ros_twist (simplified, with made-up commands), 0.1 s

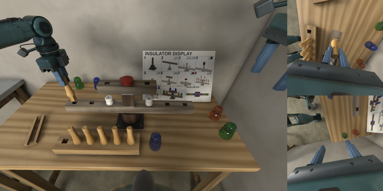R 372 -297 377, 1 0 -100, 100 -1 1, 66. L 563 338 235, -1 -1 -100, 100 -3 -1, 21. Base. Head 0 40. Camera 115 0 533, 76 0 -64, 0 -100 0

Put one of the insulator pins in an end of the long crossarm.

right_twist: {linear: {x: 0.000, y: 0.000, z: 0.000}, angular: {x: 0.00, y: 0.00, z: 0.00}}
right_gripper: {position: 0.066}
left_twist: {linear: {x: 0.006, y: -0.003, z: 0.003}, angular: {x: 0.00, y: 0.00, z: 0.00}}
left_gripper: {position: 0.015}
cmd_vel: {linear: {x: 0.000, y: 0.000}, angular: {z: 0.00}}
head: {pan: 0.00, tilt: 0.00}
